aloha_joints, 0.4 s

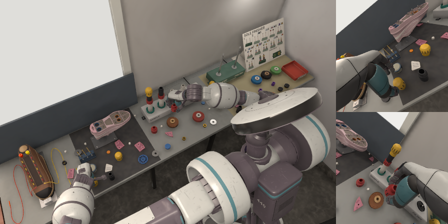R joints 63 35 -58 118 28 -85 52, 646 -28 186, 1 1 -100, 98 21 1, 32, tips 22 31 153, 33 85 155, 8 83 155. L joints 30 94 -50 109 49 -20 45, 524 582 93, 1 0 -100, -100 4 -1, 53, tips 21 -21 153, 34 -95 155, 9 -95 154. Torso joints 511. Base. Camera -110 476 1403, 50 -30 -81, -51 -86 1
[0.528, 1.647, -0.866, 1.898, 0.847, -0.341, 0.782, 0.45, 0.021, -0.021, 0.153, 0.034, -0.095, 0.155, 0.009, -0.095, 0.154, 1.101, 0.604, -1.012, 2.062, 0.489, -1.481, 0.912, 0.27, 0.022, 0.031, 0.153, 0.033, 0.085, 0.155, 0.008, 0.083, 0.155, 0.511, 0.000, 0.000, 0.000]

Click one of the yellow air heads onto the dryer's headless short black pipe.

[0.527, 1.644, -0.864, 1.894, 0.853, -0.343, 0.774, 0.45, 0.022, -0.021, 0.153, 0.034, -0.095, 0.155, 0.009, -0.095, 0.154, 1.148, 0.644, -0.942, 1.947, 0.535, -1.474, 0.909, 0.15, 0.023, 0.055, 0.147, 0.032, 0.073, 0.152, 0.008, 0.073, 0.151, 0.511, 0.000, 0.000, 0.000]
